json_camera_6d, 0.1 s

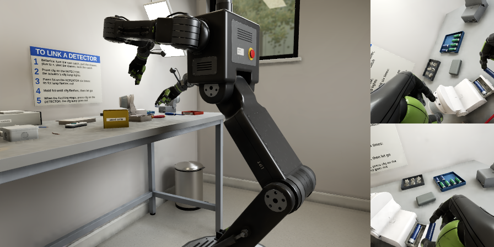R -156 -118 1493, -64 74 -21, -42 -11 90, 19, tips 15 23 124, 15 71 125, 6 44 67, -10 41 59, -21 40 54. L -259 -222 1399, -20 98 2, 42 10 -90, 11, tips 15 -28 125, 15 -66 126, 7 -43 74, -10 -40 66, -22 -39 60. Base. Camera 988, -1 -99 -12
{"right": {"position": [-0.156, -0.118, 1.493], "rotation": [-0.649, -0.660, -0.380, -0.419, -0.108, 0.902], "gripper": 0.019, "thumb": [0.015, 0.023, 0.124], "index": [0.015, 0.071, 0.125], "middle": [0.006, 0.044, 0.067], "ring": [-0.010, 0.041, 0.059], "little": [-0.021, 0.040, 0.054]}, "left": {"position": [-0.259, -0.222, 1.399], "rotation": [0.888, 0.167, 0.429, 0.417, 0.104, -0.903], "gripper": 0.011, "thumb": [0.015, -0.028, 0.125], "index": [0.015, -0.066, 0.126], "middle": [0.007, -0.043, 0.074], "ring": [-0.010, -0.040, 0.066], "little": [-0.022, -0.039, 0.060]}, "base": [0.000, 0.000, 0.000]}

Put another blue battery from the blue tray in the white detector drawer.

{"right": {"position": [-0.156, -0.118, 1.493], "rotation": [-0.648, -0.660, -0.380, -0.419, -0.107, 0.902], "gripper": 0.004, "thumb": [0.015, 0.026, 0.123], "index": [0.015, 0.068, 0.125], "middle": [0.006, 0.044, 0.068], "ring": [-0.010, 0.042, 0.059], "little": [-0.021, 0.041, 0.054]}, "left": {"position": [-0.259, -0.222, 1.399], "rotation": [0.887, 0.166, 0.431, 0.419, 0.103, -0.902], "gripper": 0.011, "thumb": [0.015, -0.028, 0.124], "index": [0.015, -0.066, 0.125], "middle": [0.006, -0.043, 0.073], "ring": [-0.010, -0.040, 0.065], "little": [-0.021, -0.039, 0.060]}, "base": [0.000, 0.001, -0.006]}
